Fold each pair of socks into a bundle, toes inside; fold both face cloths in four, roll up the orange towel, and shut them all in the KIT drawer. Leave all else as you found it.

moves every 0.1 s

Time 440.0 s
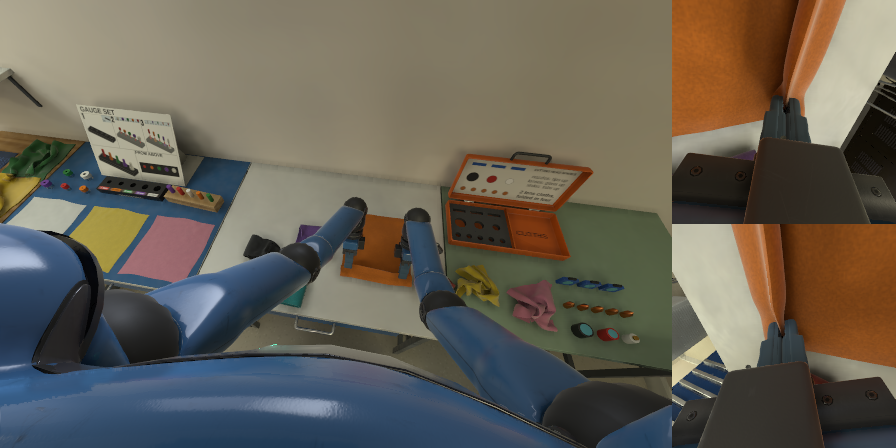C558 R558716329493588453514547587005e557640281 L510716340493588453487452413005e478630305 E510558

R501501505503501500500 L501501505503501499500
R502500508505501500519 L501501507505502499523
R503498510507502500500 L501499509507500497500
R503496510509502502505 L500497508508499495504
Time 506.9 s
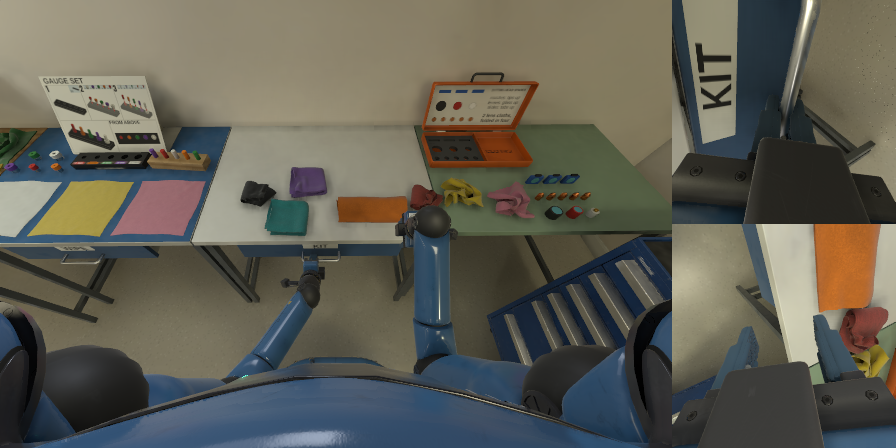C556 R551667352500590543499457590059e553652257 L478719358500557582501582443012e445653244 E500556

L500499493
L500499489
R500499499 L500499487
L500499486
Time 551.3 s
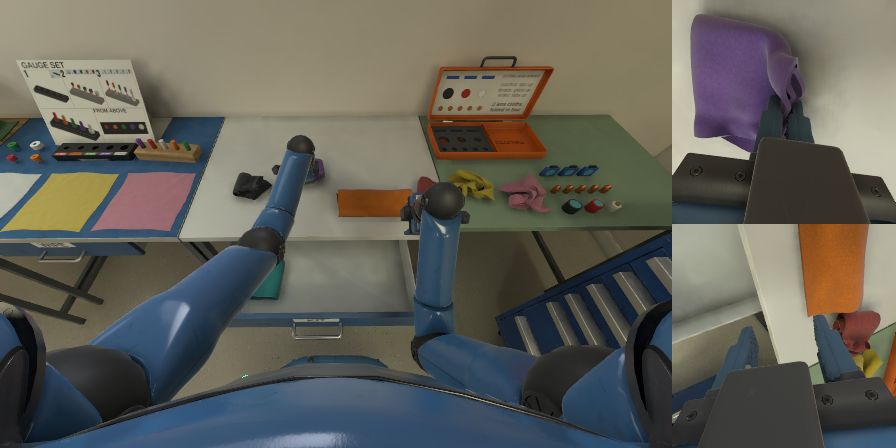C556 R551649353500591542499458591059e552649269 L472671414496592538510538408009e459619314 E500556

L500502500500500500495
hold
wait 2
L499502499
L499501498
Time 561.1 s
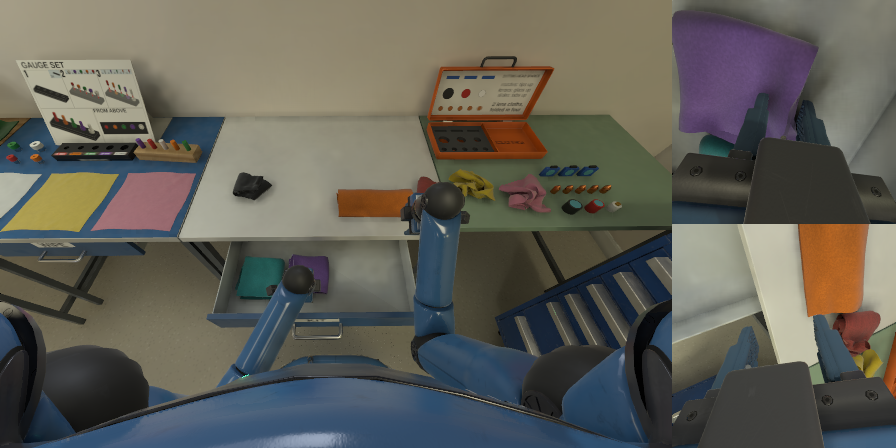C556 R551649353500591542499458591059e552649269 L476702321500597525500525403032e441652235 E500556

L500491495492500500497
L500492488492499500500
L500495482493500500496
L500494484495500500500
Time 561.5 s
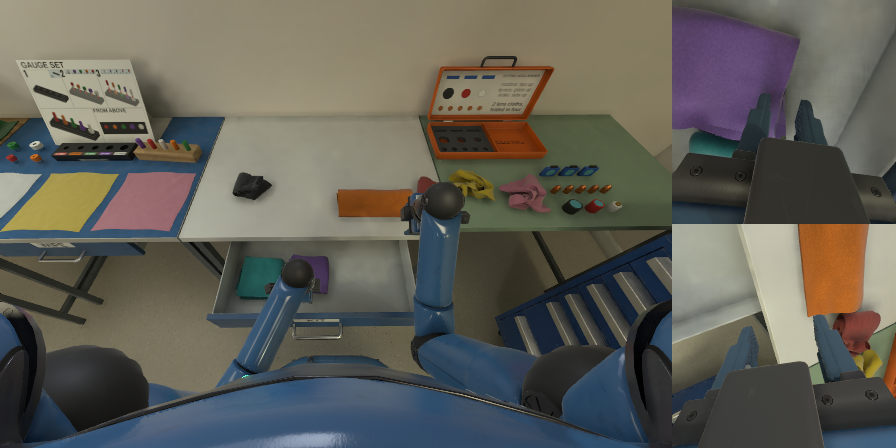C556 R551649353500591542499458591059e552649269 L476699317500599515501515401028e442652237 E500556

L500491489
L500487495500500500500
L500482500502500500500
L500479502503500500500
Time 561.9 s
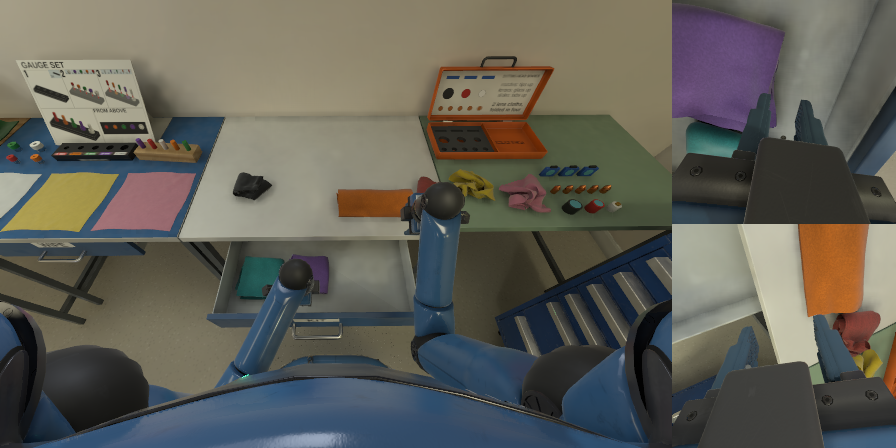C556 R551649353500591542499458591059e552649269 L476694314500599513501513401028e441652236 E500556

L500480503504500500504
L500481505505500500500
L499482507506500500507
L499483509506500500500
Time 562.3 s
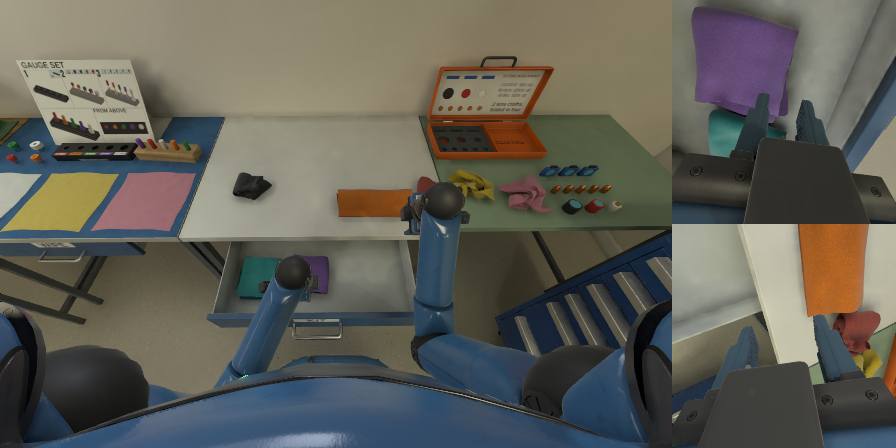C556 R551649353500591542499458591059e552649269 L476685315500598520501520402031e441652236 E500556

L499484511506500500500
L498484514506500500500
L498485515505500500504
L499487514505500500500
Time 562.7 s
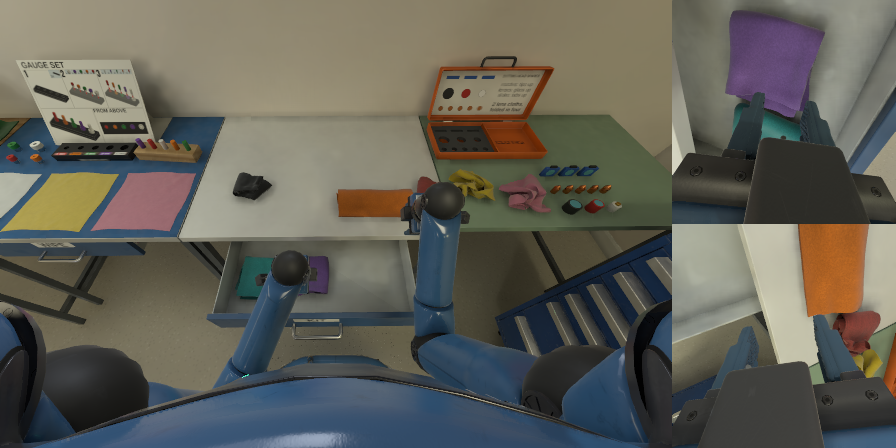C556 R551649353500591542499458591059e552649269 L475677322500596529501529404039e442653239 E500556

L499490513505500500500
L499493509
L499495505501500500500
L499498502501500500500
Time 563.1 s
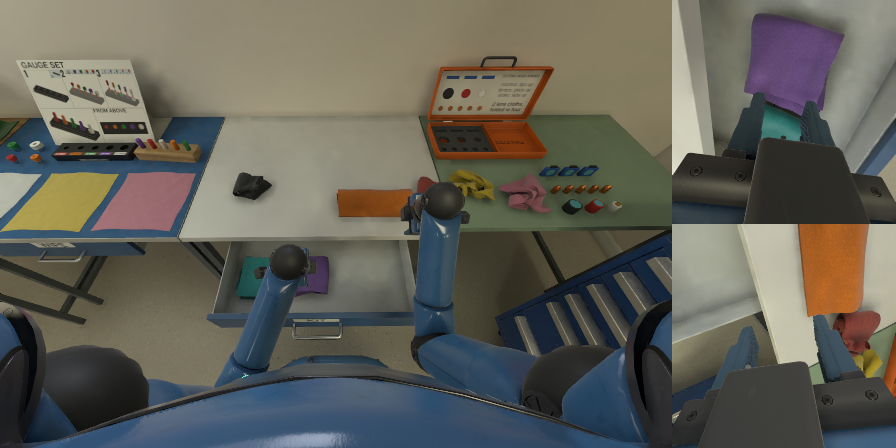C556 R551649353500591542499458591059e552649269 L475674326500594533501533406039e444653241 E500556

hold
hold
hold
R500500500500500500503 L501497502500500500503
R500500501 L502494504501500500506
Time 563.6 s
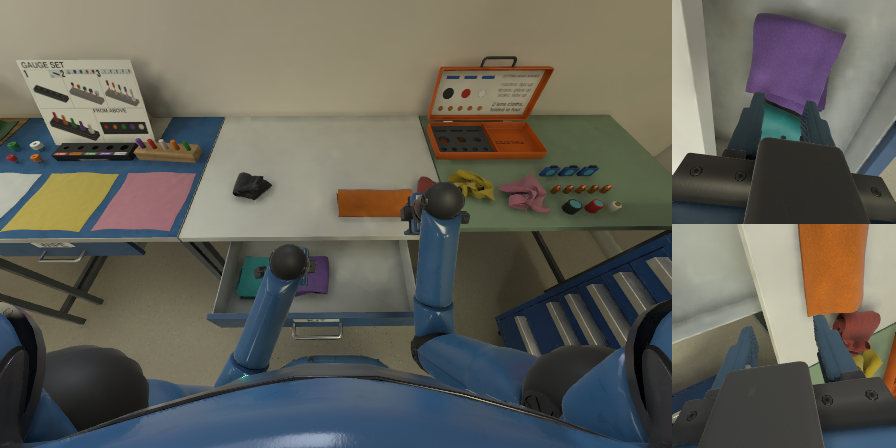C556 R551649353500591542499458591059e552649269 L474674326500594534501534406039e444653241 E500556

R500500502499500499500 L503490507502501499500
R500500504499501499507 L505487510503501499505
R500501505499501499500 L507482514504501498500
R499501506498501498510 L509479518504501498507
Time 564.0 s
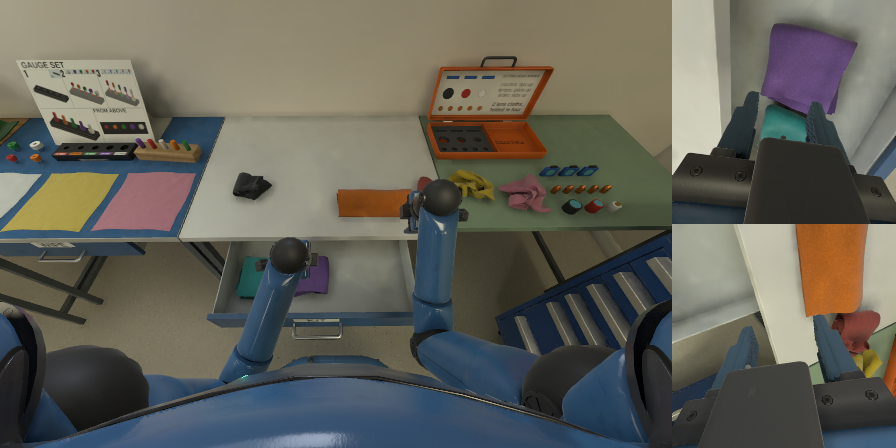C556 R551649354501591541500459591059e552649271 L476669330502593537500537407050e446653245 E500556

R499501508498501498500 L510479521504501498500
R500502510498501498513 L511481522505501497506
R501502510498501498500 L513485523503501497500
R500501510498501498503 L514488523501501497505
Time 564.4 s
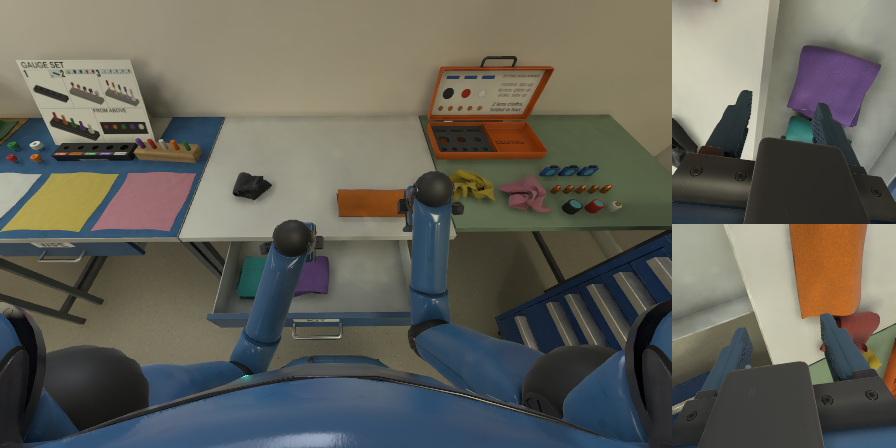C556 R551650358505592538500462593072e551647275 L482659340506590543500543410063e450652255 E500556

R500501512497501497500 L516491523499501497500
R501502513497501497504 L518492523498501497506
R501502514498501497500 L519493524497501497500
R501502515498501497503 L520494524496501497505
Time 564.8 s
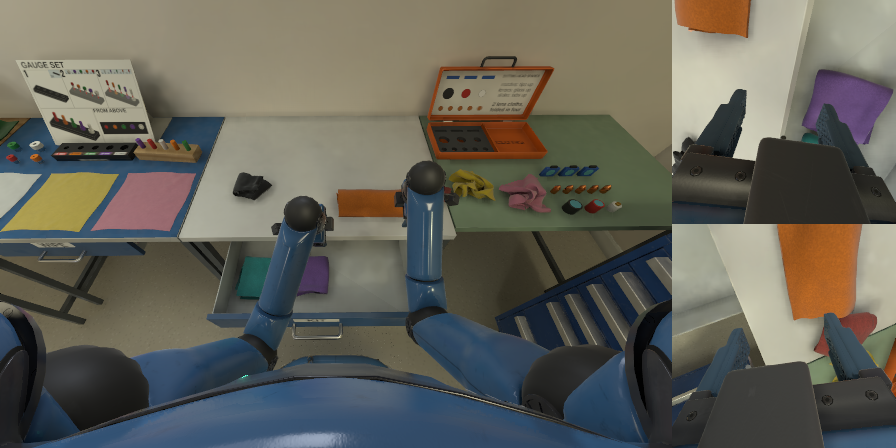C556 R551651364510594534500466594079e550645281 L489656351511591541501541409074e456649268 E500556

R501502515498501497500 L520494525497501497500
R501502516498501497503 L520495525497502497506
R500503516498501498500 L519497525497502497500
R500503517497501498503 L517498526497501497500
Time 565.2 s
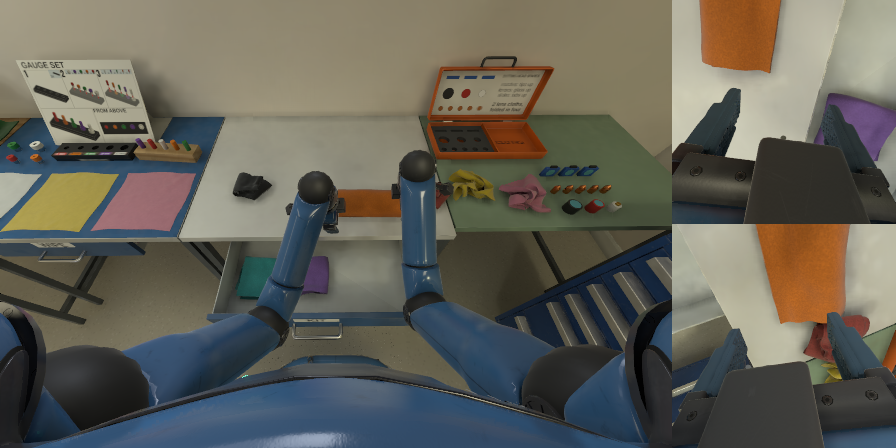C556 R551652371514594530500470595085e549642288 L498654362516592535500536407085e462644280 E500556

R501503517497501497500 L516499526495501497500
R501503517496500497500 L515501526494501497505
R500504518496500497500 L515502526494500498500
R500505519496501497505 L514503526495500498500
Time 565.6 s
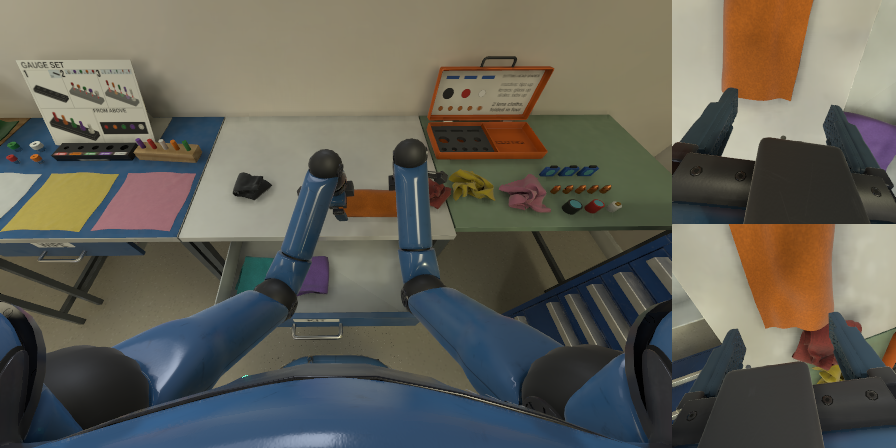C556 R552654379518595524499476597088e548637295 L505655374519594527501527404090e466636293 E500556

R500506518496501497500 L513504525495501497500
R501505517497501497500 L511504523495501497503
R501504515498500498500 L509504519496500498500
R500503512498500498500 L507503515497500499500
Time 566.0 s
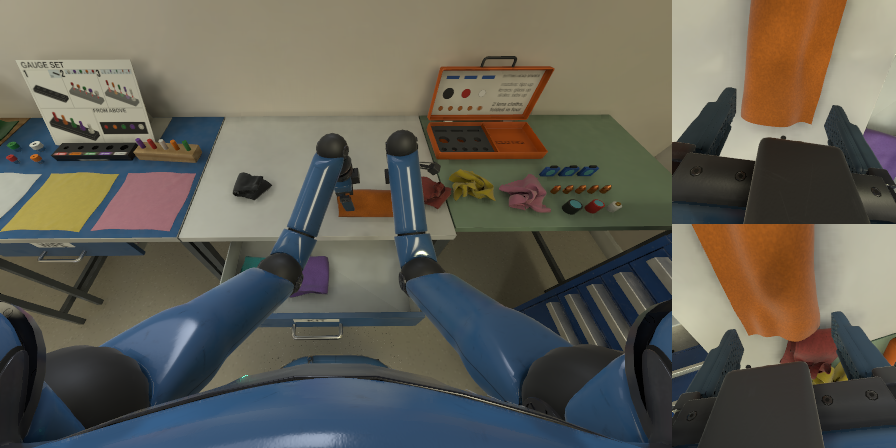C556 R552657387523596519499481598093e547631302 L510657384523595519501519402093e469627303 E500556

R500502508 L504502510498500499500
R500501505 L502501506
R500501502500500500500 L501500503
hold
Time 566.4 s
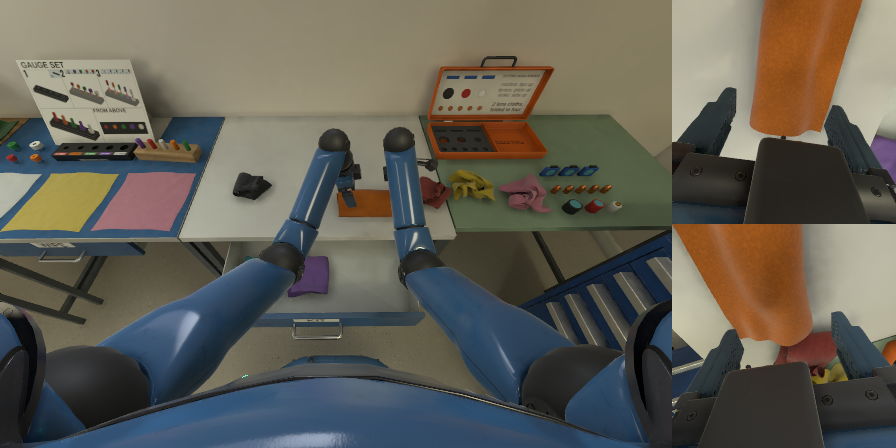C556 R552658390524596517499482598093e546629305 L512658388524596517501517402093e470623306 E500556

R500499499
hold
R500500500
R500503500498500500500 L500503501498500500500
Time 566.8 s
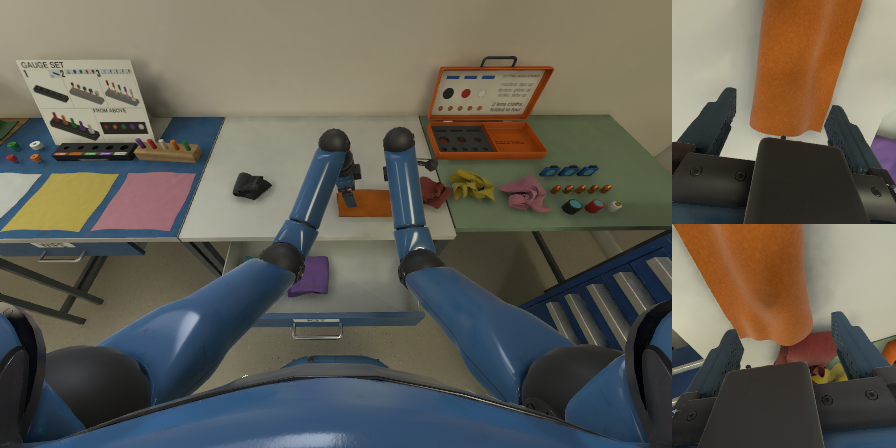C556 R552658390524596517499482598093e546629305 L512658388524596517501518402093e470624306 E500556

R500506500497500500500 L500506503497500500500
R500509501496500500500 L500509504496500500500
R500512502494500500500 L500512504495500500500
R500513501495500500500 L500514503495500500500
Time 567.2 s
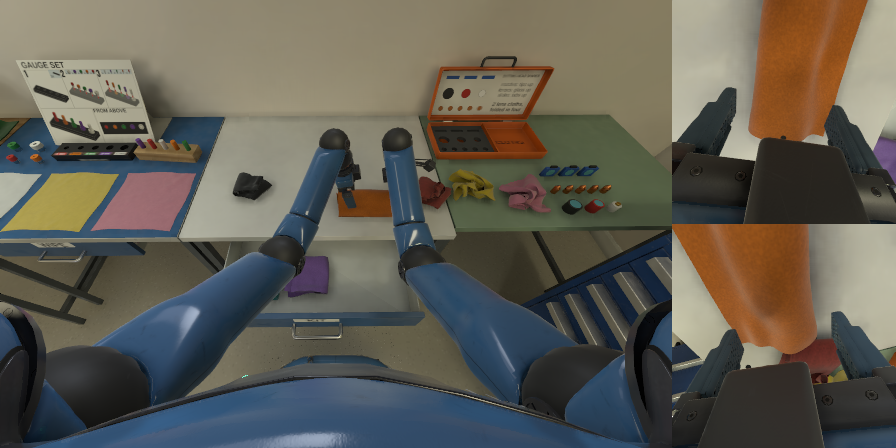C556 R552661390524596512499488599093e546627308 L512661389524596512501512401093e470620309 E500556

R500514500497500500500 L500514502496500500500
R500514500498500500500 L500514500497500500500
R500514500498500500500 L500513500
R500511500498500500500 L500511500499500500500
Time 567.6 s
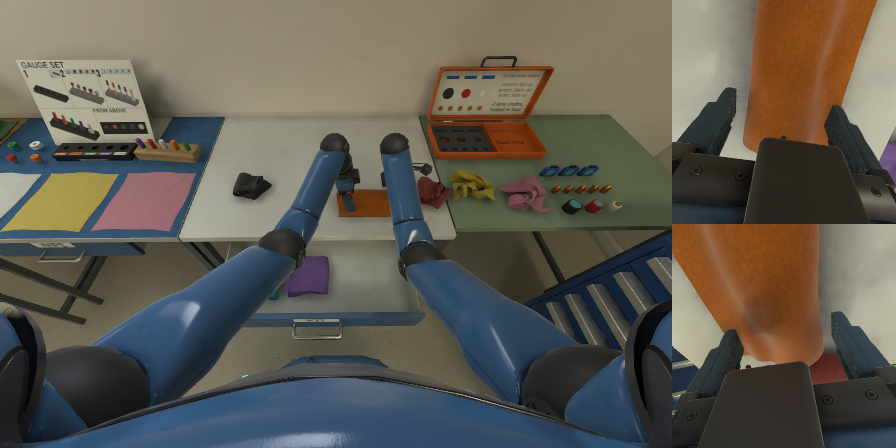C556 R552668390524597506499494600093e546626308 L512668390524597506501506400093e470617311 E500556

R500508500 L500508500
L500504500
R500501499
hold
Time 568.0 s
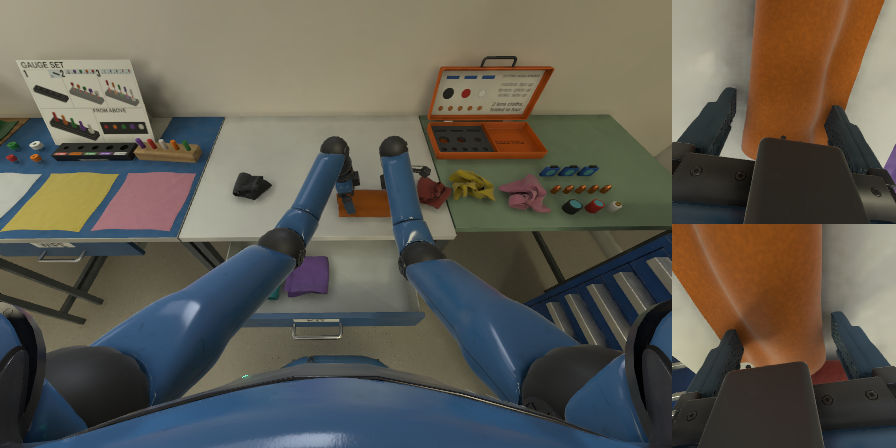C556 R552671390524597506499494600093e546626308 L512671390524597505501505400093e470617312 E500556

hold
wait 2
R500500500499500500497 L500500500499500500496
hold
R500499501500500500496 L500499501
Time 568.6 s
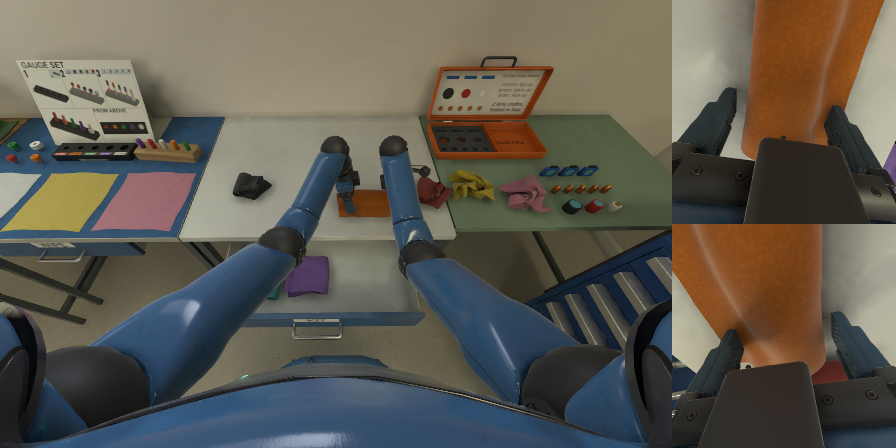C556 R552671390524597505499495600093e546626309 L512671390524597505501505400089e470616312 E500556

R500499502500500500500 L500499501500500500496
R500499502499500500496
L500499501499500500496
R500499500500500500496
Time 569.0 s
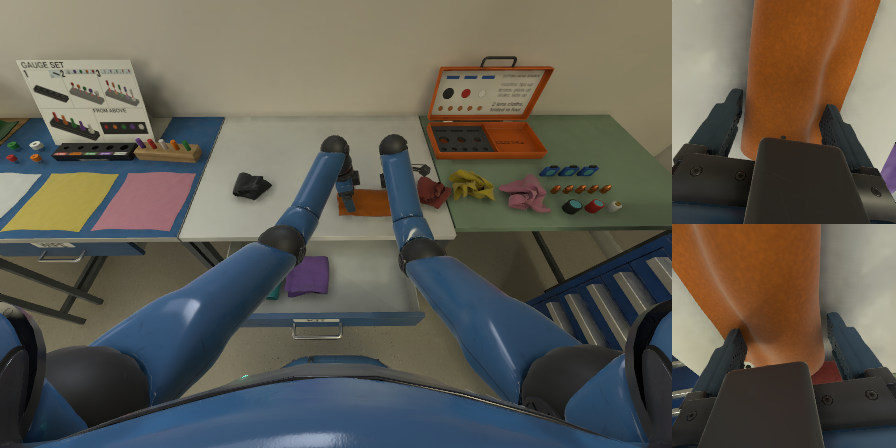C556 R552670391524597504499496600085e546624310 L512671390524597504501504400081e470615313 E500556

R500499500 L499498501500500500496
R500498500500500500496 L499498500
R500497501 L500498500500500500496
R500497501500500500496 L500498500
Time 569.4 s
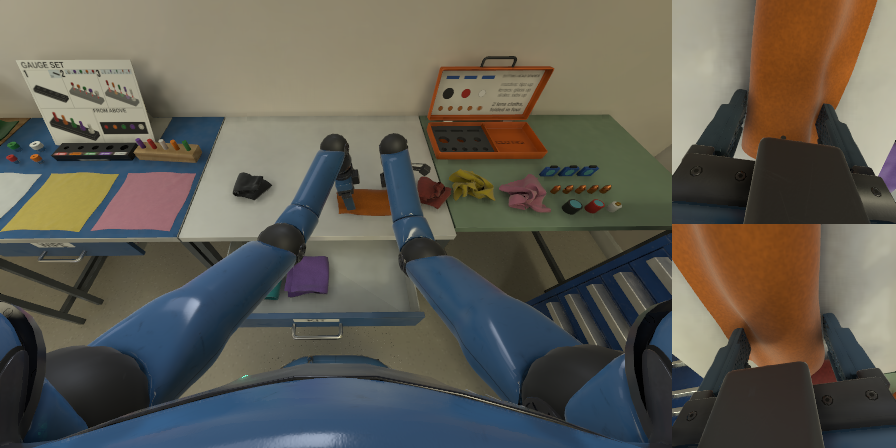C556 R552670391524597504499496600077e546624310 L512670391524597504501504400073e470615313 E500556

R500498500 L500497500500500500496
R500498499500500500496
R500498499 L500498500500500500496
R500498500500500500496
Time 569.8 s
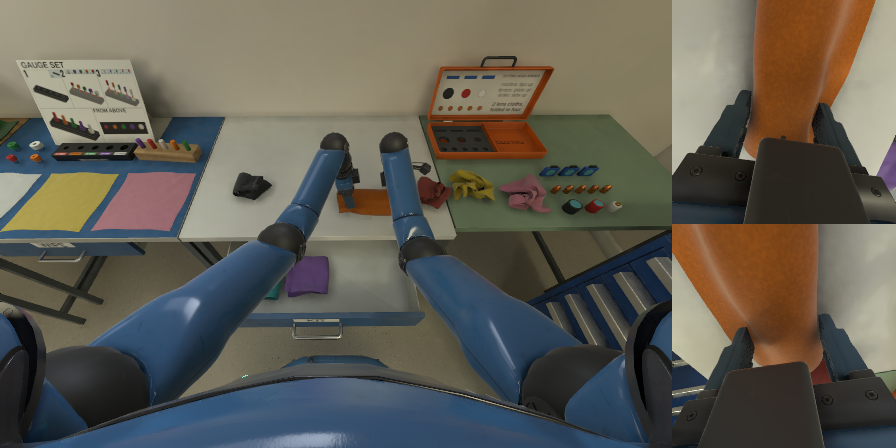C556 R552669391524597504499496600069e546624310 L512669391524597504501504400065e470615313 E500556

L500498500500500500496
R500499500500500500496
L500499500500500500496
R500499499500500500496
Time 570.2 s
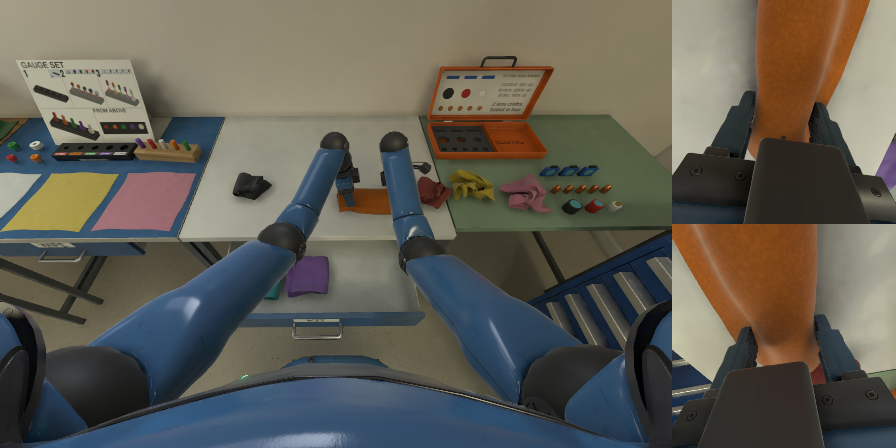C556 R552669391524597504500496600061e546624310 L512669391524597504501504400057e470615314 E500556

L500499499500500500496
R500499500500500500496
L500500500500500500496
R500499500500500500496
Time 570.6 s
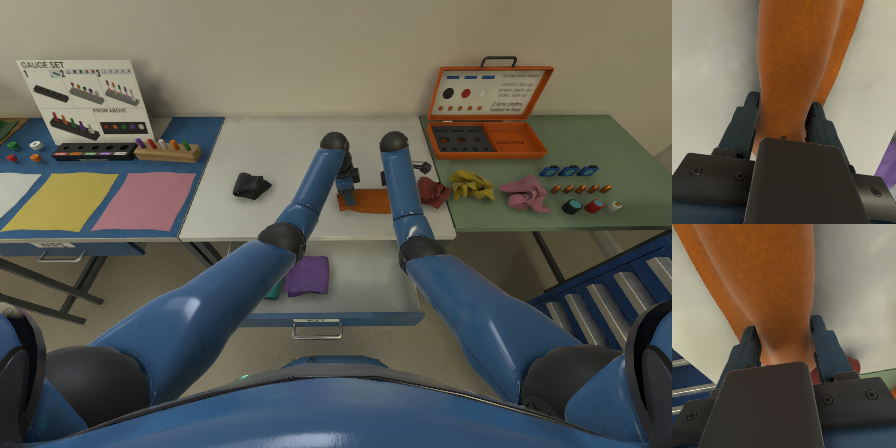C556 R552668391524597504500496600053e546624311 L512669391524597504501503400049e470615314 E500556

L500499500500500500496
R500500500500500500496
L500500499500500500496
R500500500500500500496
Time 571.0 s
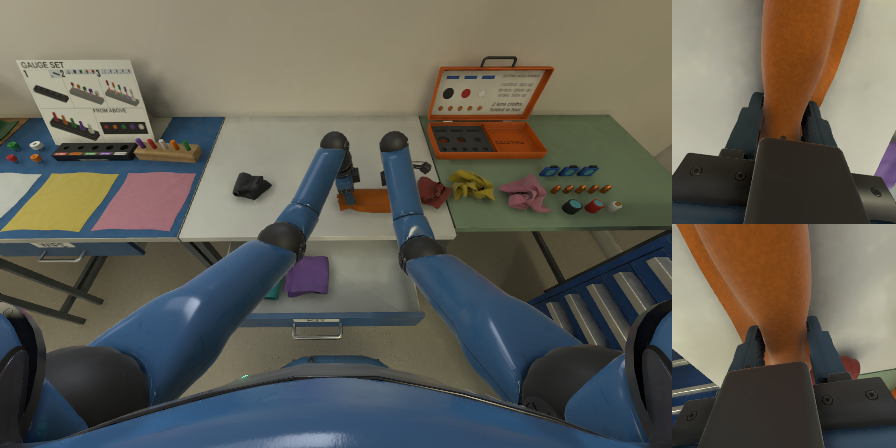C556 R552668391524597504500496600045e546624311 L512668391524597503501503400041e470615314 E500556

L500500500500500500496
R500500499500500500496
L500500500500500500496
R500500500500500500496
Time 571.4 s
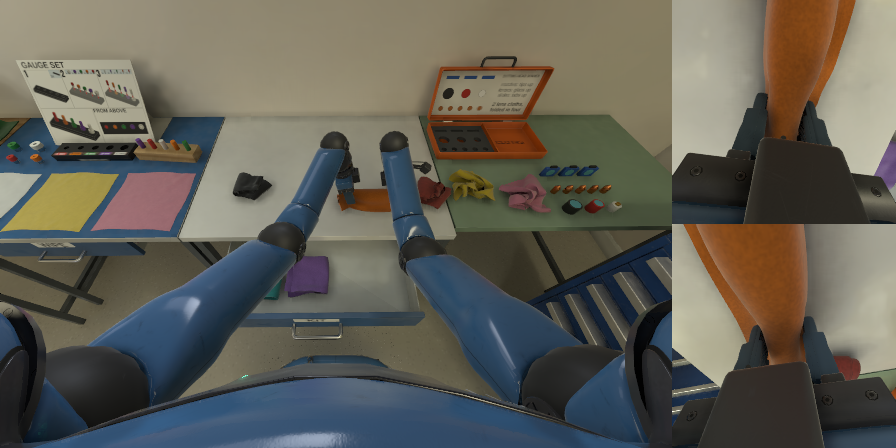C556 R552668391524597504500496600038e546624311 L512668391524597503501503400034e471615314 E500556

L500500500500500500496
R500500500500500500496
L500500500500500500496
R500501500500500500496
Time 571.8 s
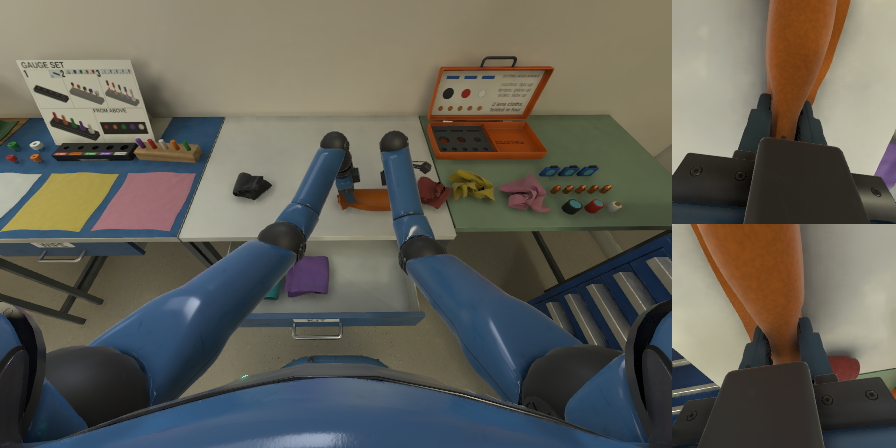C556 R552668392524597504500496600031e546624311 L512668391524597503501503400027e471614314 E500556

L500500500500500500496
R500500500500500500496
L500501500500500500496
R500501500500500500496
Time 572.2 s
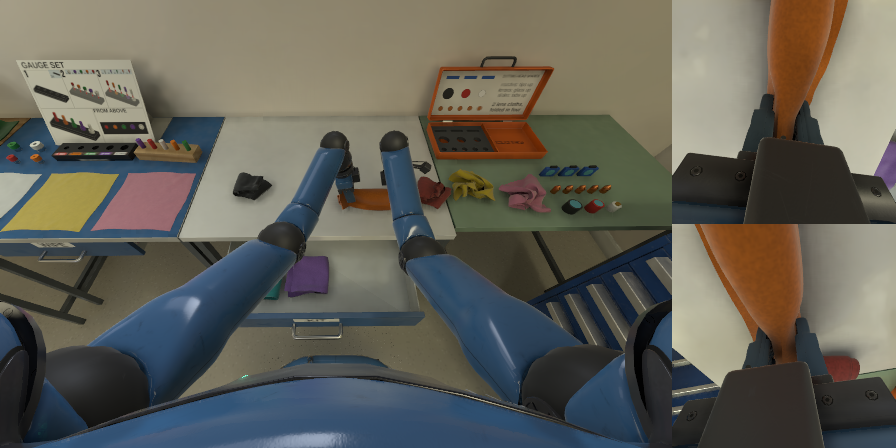C556 R552668392524597504500496600025e546624311 L512668391524597504500504400022e471614314 E500556

L499501499500500500496
R501501499499500500496
hold
hold
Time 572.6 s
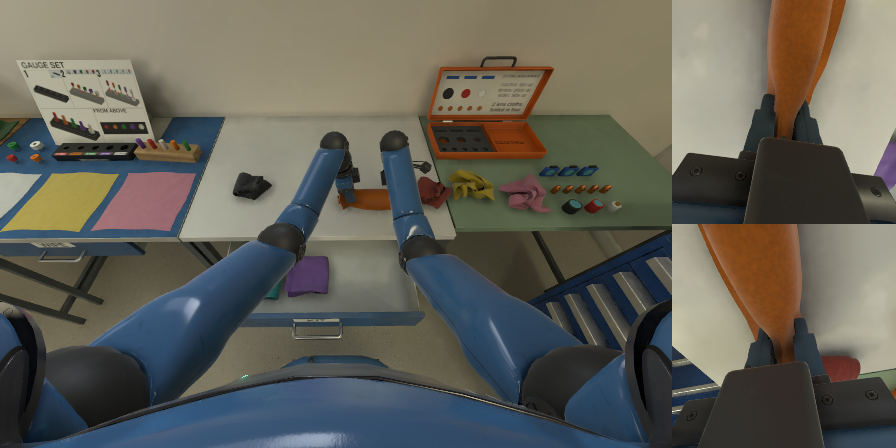C556 R552668392524597503500497600022e546624311 L512668391524597504500504400021e470615314 E500556

L500501500500500500496
R500501500500500499496
L499501500500500500506
R501501500500500500506
R501501500
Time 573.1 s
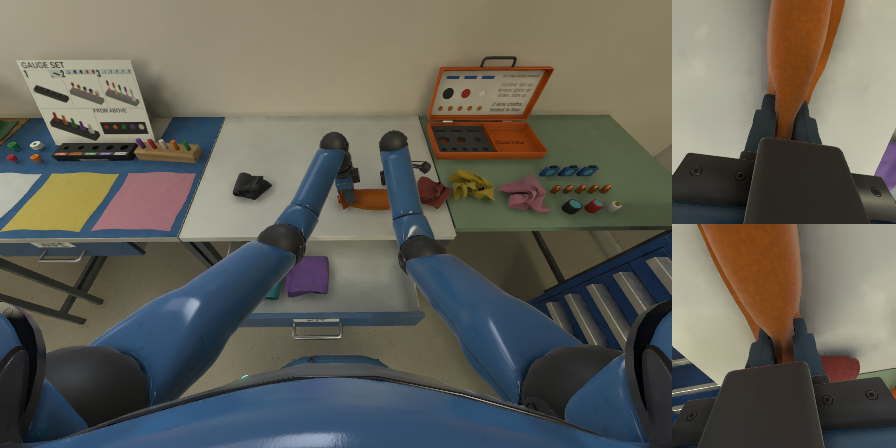C556 R552668392524597504500496600021e546624311 L512668391525597504500504400020e470615313 E500556

hold
hold
R500500500 L499499501
R500497500501500500500 L499496500501500501500
R500493499502500500500 L499492499502500501500
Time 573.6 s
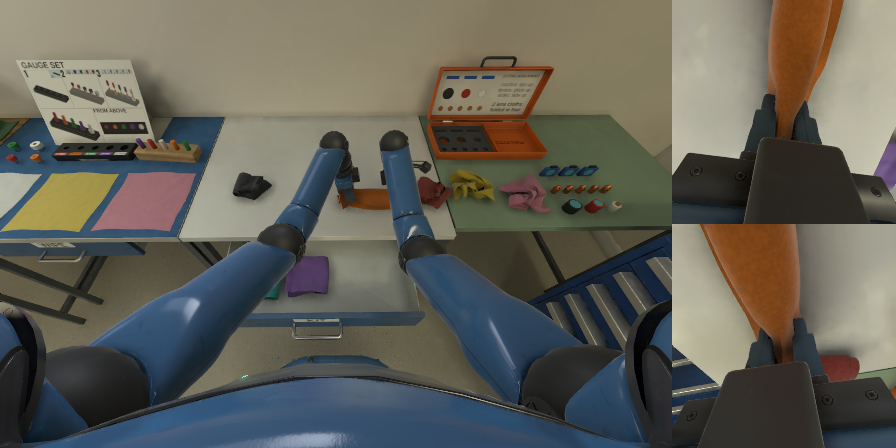C556 R552667391524597504500496600021e546624311 L512667391524597505500505400020e470615313 E500556

R501489498503500500506 L500489498503500500506
R500484497505500499500 L500485497504500500500
R499482495506500499500 L499483495505500500500
R499486493506500500500 L499485494507500500500
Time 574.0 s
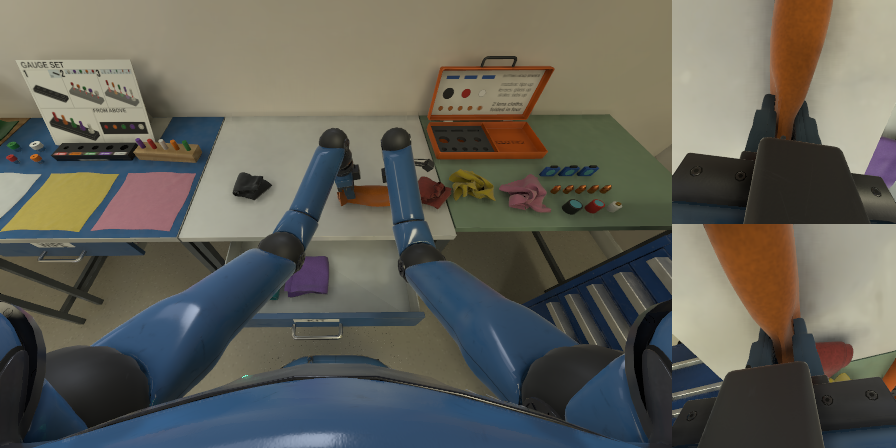C556 R551662390524597510499490599021e546627307 L511662390524597509500509400019e470620310 E500556

R499490491507500500506 L498490491507500500500
R498494487507500500500 L497494487507500500500
R496497484507500500500 L496497484507500500500
R495498481506500500500 L495498481507500500500
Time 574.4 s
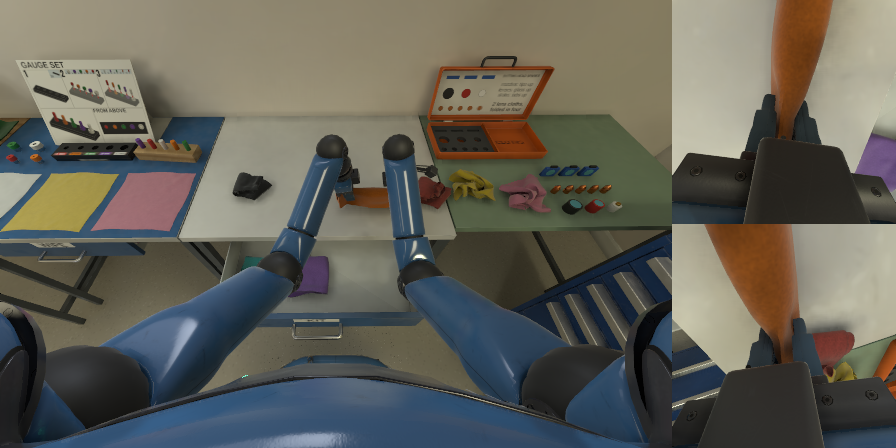C556 R551658385524595520499479598020e546634299 L510658385524595519501520402019e468628301 E500556

R494499478506500500500 L494499479507500500506
R494499476507500500500 L494499477507500500500
R494499475507500499500 L494499476507500500500
R494499475506501499500 L493499476507500501500
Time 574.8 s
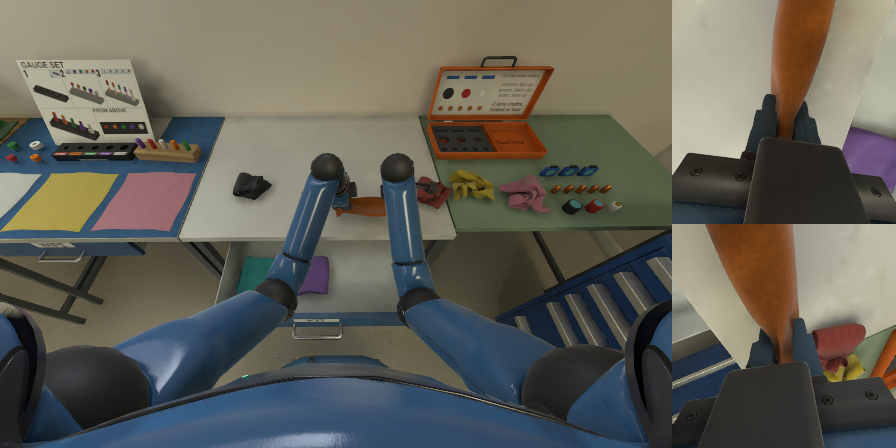C556 R548658374524592531499468595020e546642287 L508658374524592531501531405019e465638289 E500556

R494499475506501500506 L493499476507500501500
R494499476506500500500 L495499476506500500500
R495500477505500500500 L496500477505500500500
R496502476504500500500 L495501476505500500500
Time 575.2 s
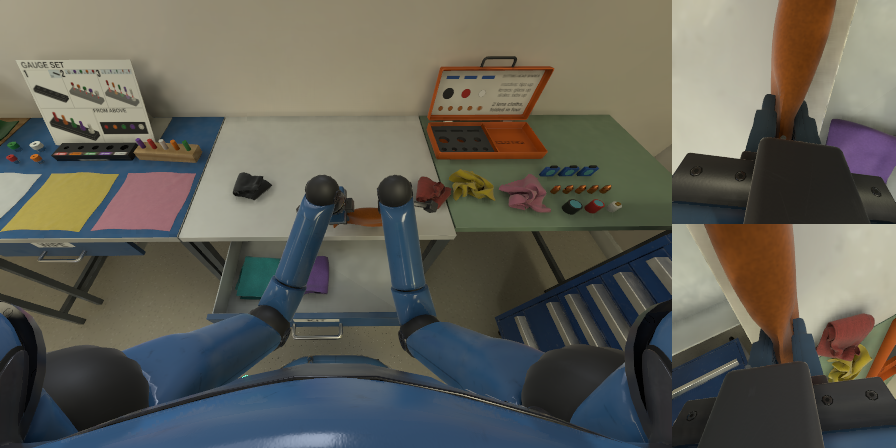C556 R545657364524589539500460591019e546648274 L505658363524589539501540408019e461645278 E500556

R495503475504500500500 L495502475505500500500
R495503474504500500500 L496503474504500500500
R496503474504500500500 L495504474504500500500
R497505475504500500500 L495505476504500500500
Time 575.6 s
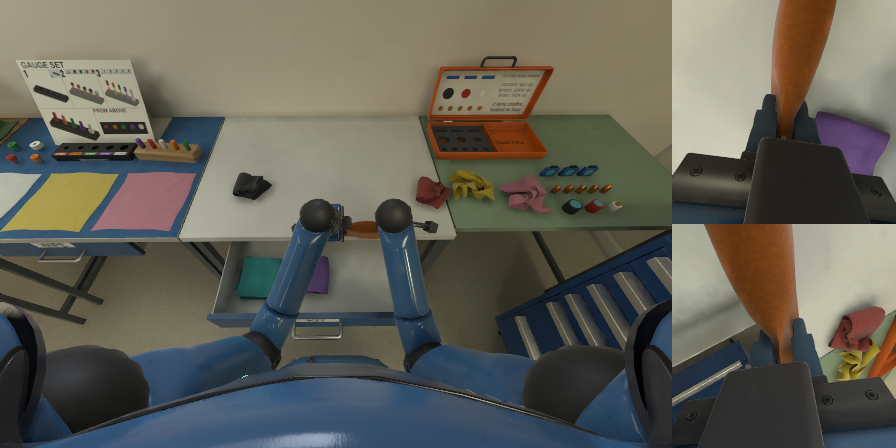C556 R543659352524586545500454589019e548651261 L503659352524586545501546411019e457650265 E500556

R496506478504500500500 L497506478505501500500
R497507481505500500500 L497507481505500500500
R498508484504500500500 L498507484504500500500
R499510487504500500500 L499509487504500500506
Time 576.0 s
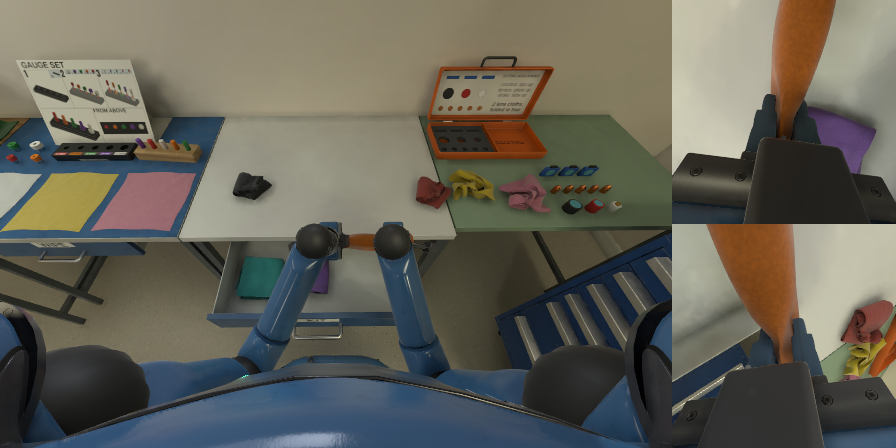C556 R542662343524583550500448585019e552653248 L502662343524583550500552414019e451652254 E500556

R499512490504500500500 L499512490504500500500
R500516492504500500500 L499516492504500500500
R500519494504500500500 L499519494505500500500
R500520495503500500500 L500520495504500500500
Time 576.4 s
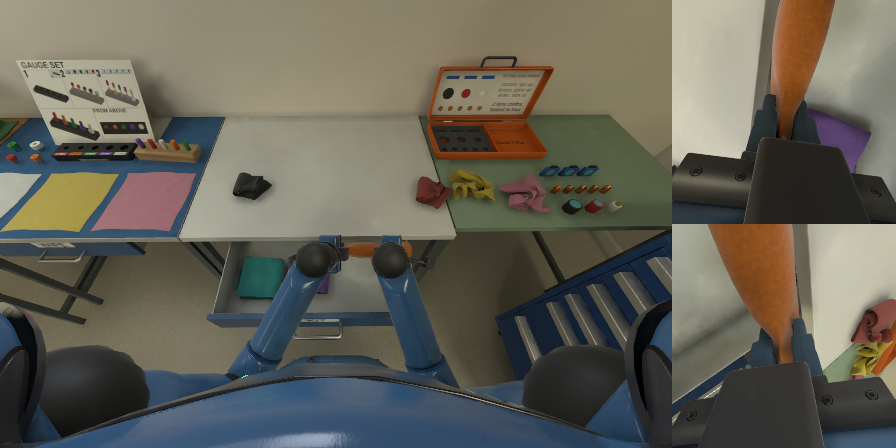C556 R542669340524580555500443582019e555653239 L502669340524580555500557418018e446653246 E500556

R500519496503500500500 L500519496503500500500
R500516498 L500516498503500500500
R500513499502500500500 L500513499
R500508499 L499508500501500500500
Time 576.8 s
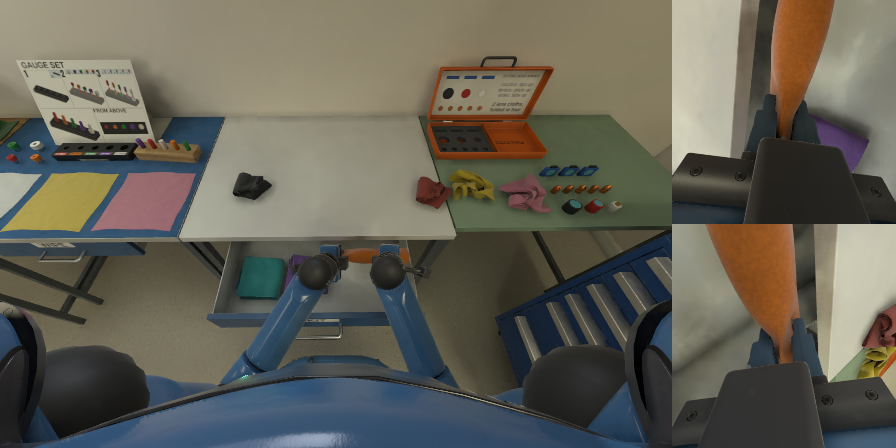C556 R541676339524578558500440580019e557652234 L502676338524578558500559420018e443653242 E500556

R500505500 L499504500501500500500
L500502500
R500500500
hold
hold
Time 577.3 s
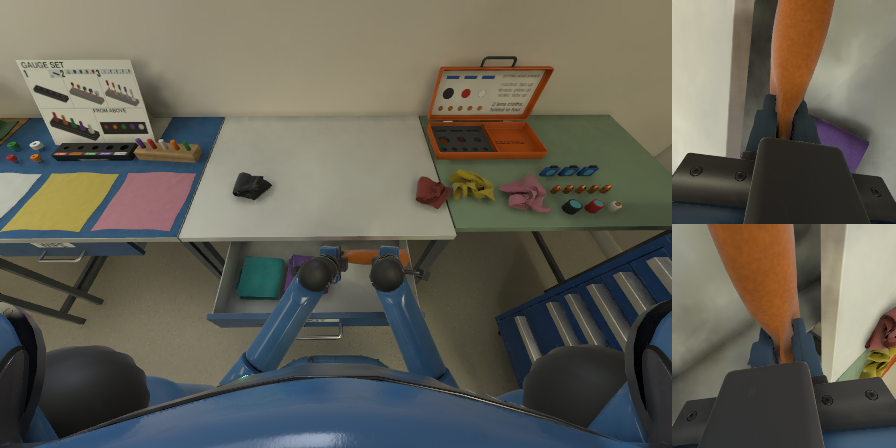C556 R541678339524578558500440580019e558652233 L502678338524578558500560420018e443653241 E500556

R500500500501500500500 L500500500501500500500
R500501501 L500501501
R500503502 L500502502501500500500
R500504503501500500500 L500503503502500500500
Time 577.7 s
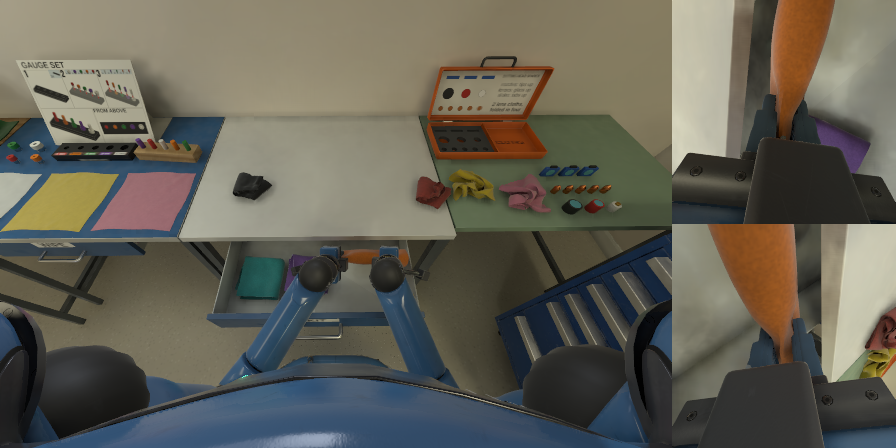C556 R541678339524577559500440580019e558652233 L502678339524577559500560420018e443653241 E500556

R501505504502500500500 L500505504
R501506505502500500500 L500507505502500500500
R501507506502500500500 L501508506503500500500
R501508507503500500500 L501508506503500500500
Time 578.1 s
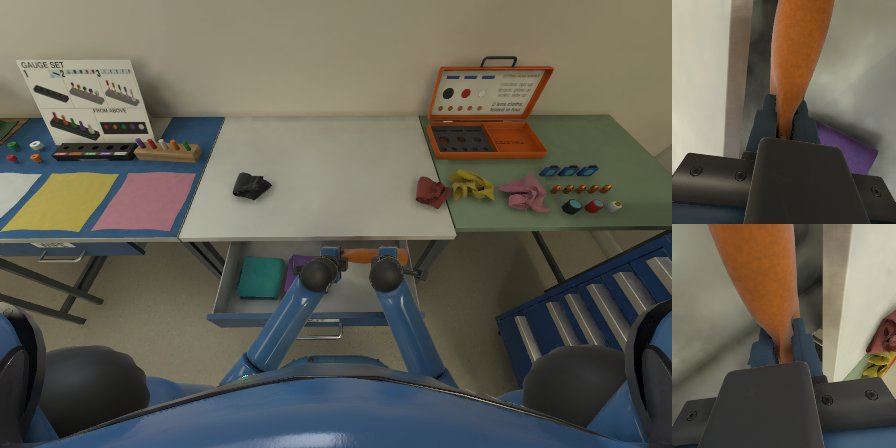C556 R542681341524576561500438578019e558652233 L502681341524576561500563422018e443653241 E500556

R501509507503500500500 L500509507503500500500
R500509506503500500500 L500509507503500500500
R500509507503500500500 L500509507503500500500
R500509507 L500508507503500500500
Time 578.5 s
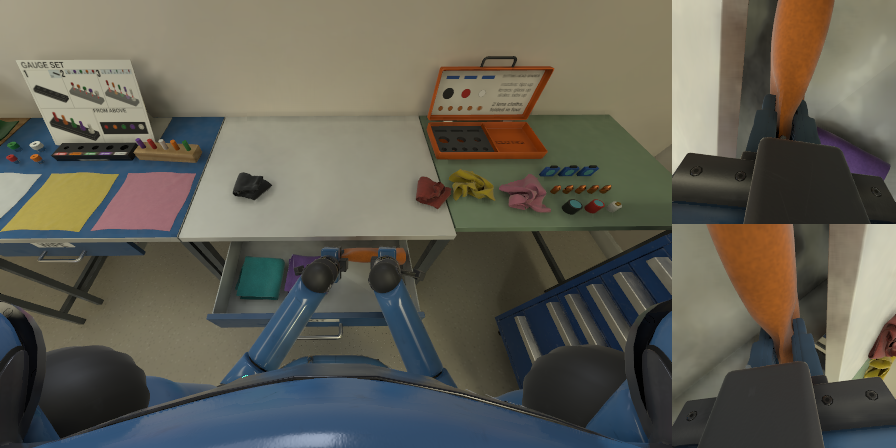C556 R542686344524573564500434575019e557652233 L502686344524573564500566424018e443653241 E500556

R500508507502500500506 L500508508
R500508508502500500500 L500509508502500500500
R501509509502500500500 L500508508502500500500
R501509509 L500508509502500500500
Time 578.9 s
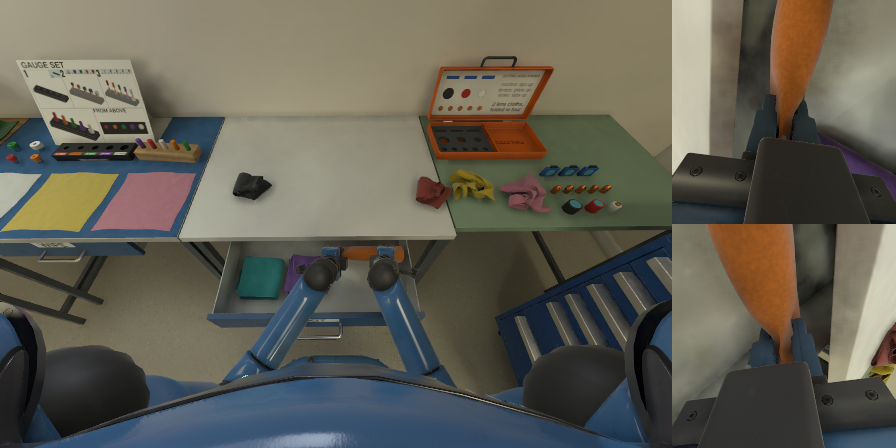C556 R542690348524572566500432574019e556652235 L502689348524572566500567426018e444653243 E500556

R500508509501500500500 L500508509
R500508508501500500500 L500508508502500500500
R500508506502500500500 L500508507
R500509504 L500509505
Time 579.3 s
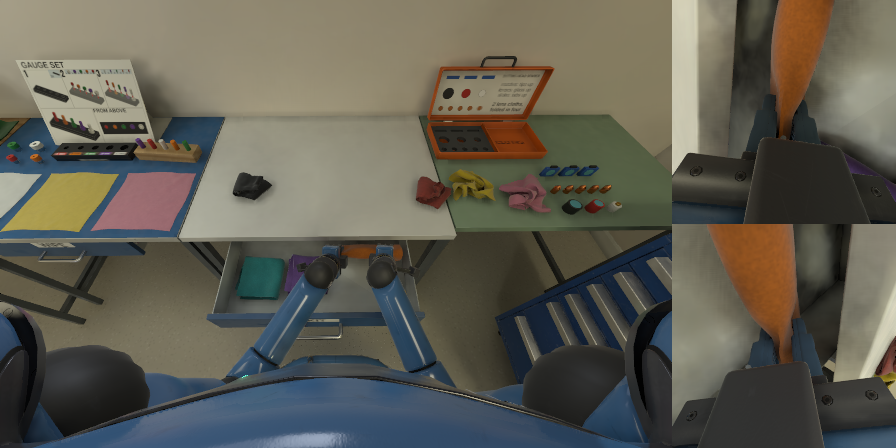C556 R542693352524570567500431572019e556652237 L502693352524570567500569428018e446653245 E500556

R500509501502500500500 L500509500502500500500
R500508497 L500509496
R500508493 L499508493502500500500
R500507491501500500500 L499507491
